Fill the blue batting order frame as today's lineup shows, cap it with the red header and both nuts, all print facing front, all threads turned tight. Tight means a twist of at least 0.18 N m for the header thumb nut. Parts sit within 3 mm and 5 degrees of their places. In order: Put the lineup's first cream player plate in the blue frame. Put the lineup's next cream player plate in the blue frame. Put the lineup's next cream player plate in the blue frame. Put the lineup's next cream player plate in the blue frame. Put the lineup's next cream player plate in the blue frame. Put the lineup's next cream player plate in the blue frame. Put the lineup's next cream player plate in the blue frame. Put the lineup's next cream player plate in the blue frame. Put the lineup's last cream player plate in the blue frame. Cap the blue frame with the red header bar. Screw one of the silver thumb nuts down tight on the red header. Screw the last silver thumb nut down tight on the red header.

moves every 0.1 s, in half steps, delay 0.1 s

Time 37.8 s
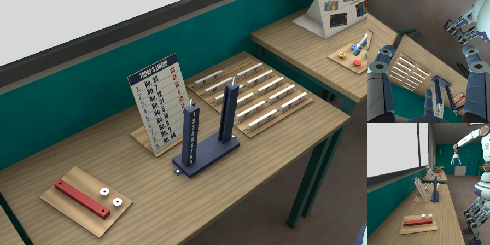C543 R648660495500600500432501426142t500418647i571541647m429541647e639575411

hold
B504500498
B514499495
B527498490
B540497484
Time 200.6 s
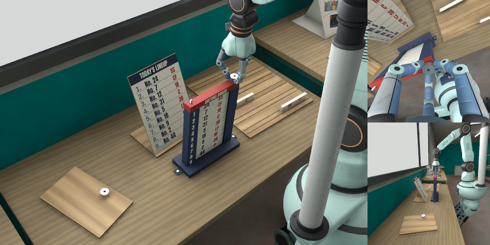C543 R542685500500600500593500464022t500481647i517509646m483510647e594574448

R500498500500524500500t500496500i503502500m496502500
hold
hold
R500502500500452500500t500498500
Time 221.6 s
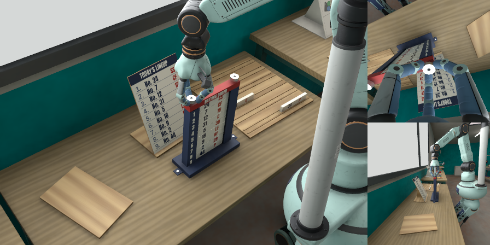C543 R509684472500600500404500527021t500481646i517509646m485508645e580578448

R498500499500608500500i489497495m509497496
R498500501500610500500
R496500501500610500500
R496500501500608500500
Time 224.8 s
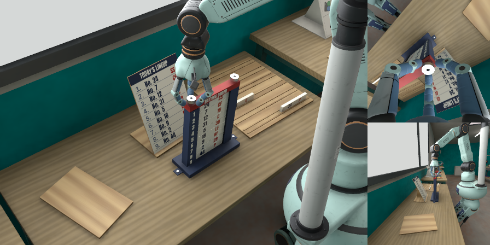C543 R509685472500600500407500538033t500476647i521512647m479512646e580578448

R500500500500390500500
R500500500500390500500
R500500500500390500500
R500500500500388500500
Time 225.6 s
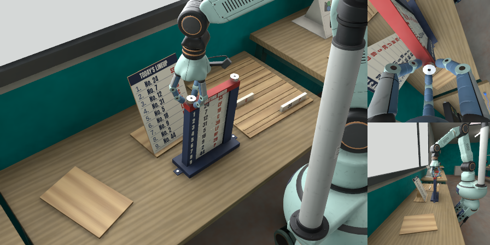C543 R509685472500600501470501405033t500476647i521512647m479512646e580578448

R500500500500390500500
R500500500500390500500t500505500i495497500m504498500
R500500500500388500500
R500500500500398500500t500505500m504498500
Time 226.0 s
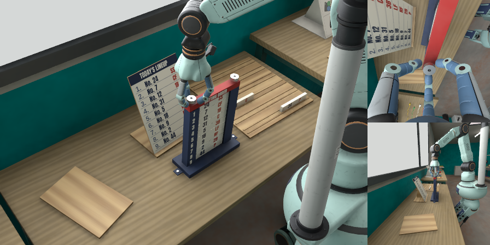C543 R509685472500600500550501414031t500476647i521512647m479512646e580578448

R500500500500436500500t500503499i496498498m503498499
R500500500498476501500t500505498i493495496m507496497
Rt500507497i490493495m510495496
Rt500506498i491494496m509496496
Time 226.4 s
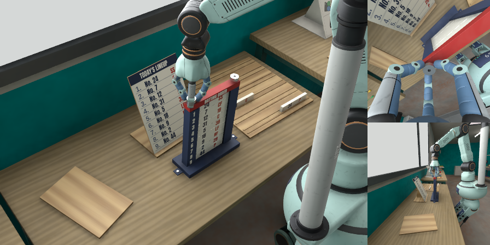C543 R509685472500600500585500448023t500481646i517511647m482509646e580578448

R500500500502508499500t500505498i491494496m509496496
R500500500502546499500
R500500500500588500500
R500500500500608500500i490495495
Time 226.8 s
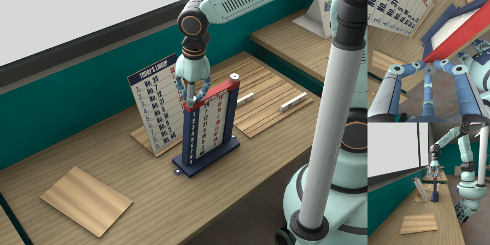C543 R509685472500600500577500436021t500482646i516510646m483509646e580578448

R501500502500610500500t500506497i489495495m509496496
R500500500500612500500
R500498500500610500500m509495496
R500498500499610498500
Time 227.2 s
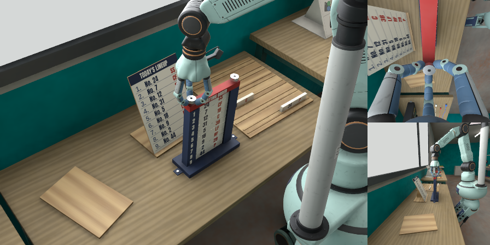C543 R509685472499600500506500400021t500482646i517510646m484509646e580578448

R500500500499610498500
R500500500500610500500
R500498500500610500500
R498498501500610500500i488496494
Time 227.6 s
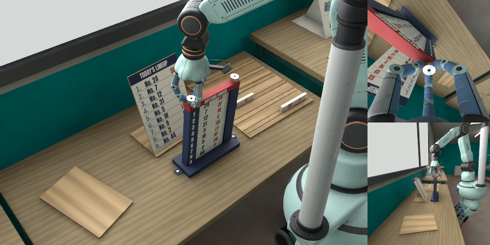C543 R509685472500600500430500428021t500482646i517509646m484509646e580578448

R498500501500612500500
R500498500500610500500
R498498501499610498500
R498498501499612498500
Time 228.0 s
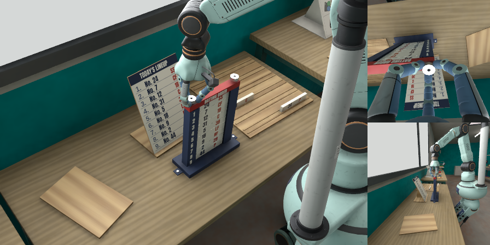C543 R509685472500600500400500503021t500482646i517509646m484508646e580578448

R498498501500612500500
R500498500502610499500
R498498501500612500500
R498498501500610500500
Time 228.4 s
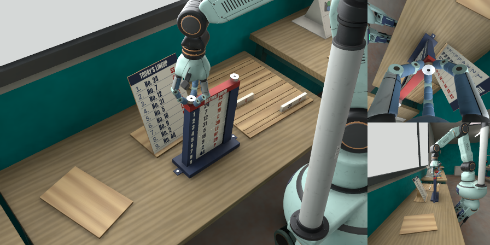C543 R509685472501600500435500576021t500481646i516509646m483508646e580578448

R498498501500612500500
R498498501500612500500t500508497i490497496
R498498501500612500500
R498498501502610499500
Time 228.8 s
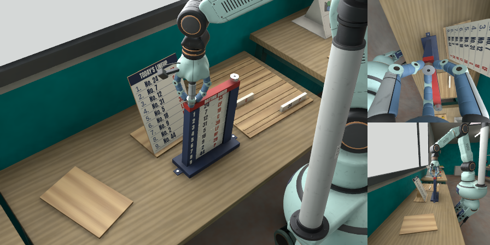C543 R509685472500600499513501599021t500481646i516509646m483508646e580578448

R498498501502612499500
R499498502500612500500
R499498502500610500500t500505498i492496497m508496497
R499498502500612500500t500501499i497499499m503498499
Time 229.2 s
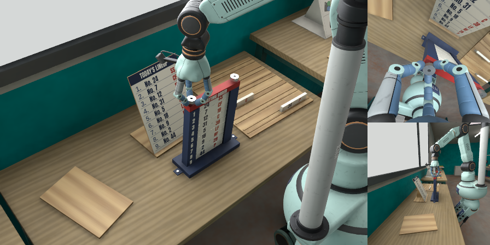C543 R509685472500600499582500558021t500482646i516510646m483508646e580578448

R501498502502604499500t500499500i501500500m499500500
R501498502502564499500t500496500i503501500m497501500
R500500500500522500500t500496500i503502500m497502500
R500500500
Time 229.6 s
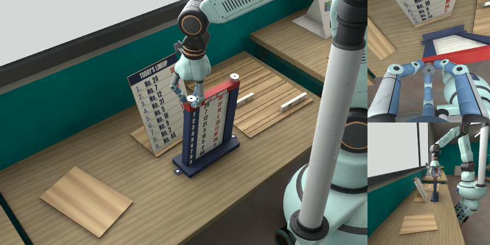C543 R509685472500600500600500492025t500480646i517511647m481509647e580578448

Rt500498500i502501500
R500500500500492500500t500498501i502501500
R500500500500454500500i502500500m500501500
R500500500500412500500
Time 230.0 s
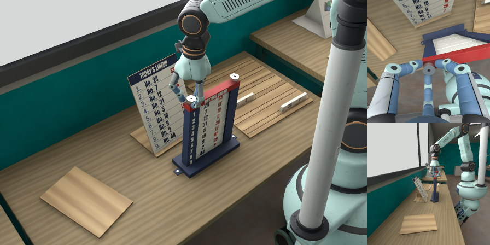C543 R509685472500600500600500493030t500477646i520512647m479511647e580578448

R500500500500394500500
R500500500500392500500
R500500500500388500500m500501500
R500500500498388501500
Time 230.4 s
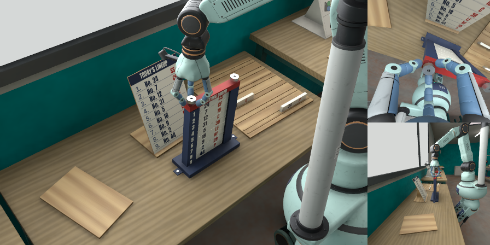C543 R509685472500600500580500561032t500476647i521512647m479512647e580578448

R500500500498388501500
R500500500500390500500
R500500500501390502500
R500500500498390501500
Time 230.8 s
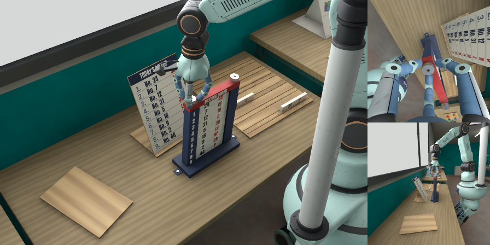C543 R509685472500600500507500600032t500476647i521512647m479512647e580578448

R500500500500388500500
R500500500500390500500
R500500500500390500500
R500500500500390500500
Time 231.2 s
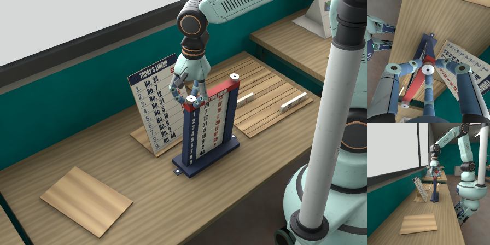C543 R509685472501600500432500573032t500476647i521512647m479512647e580578448

R500500500498392501500
R500500500498388501500
R500500500500388500500
R500500500500388500500
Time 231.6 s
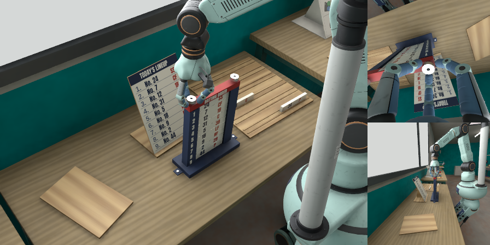C543 R509685472500600500400500499032t500476647i521512647m479512647e580578448

R500500500500388500500
R500500500501388502500
R500500500501388502500
R500500500500390500500
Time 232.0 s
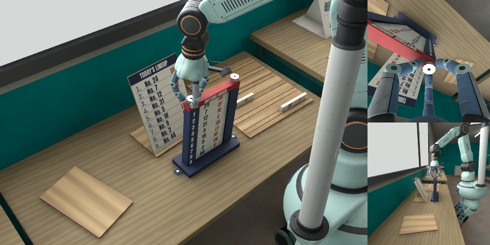C543 R509685472500600501434500425032t500476647i521512647m479512647e580578448

R500500500500390500500
R500500500500390500500
R500500500500390500500
R500500500500388500500t500506500i495497500m505497500
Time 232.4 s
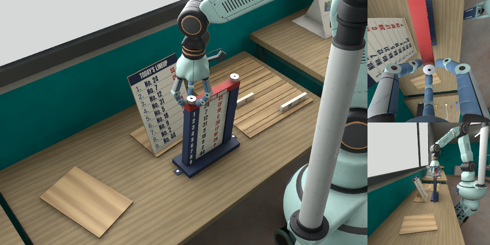C543 R509685472500600500510500401032t500476647i521512647m479512647e580578448

R500500500500388500500
R500500500500398500500
R500500500498434501500t500504499i495497498m505497498
Rt500500499i498498500m503499499
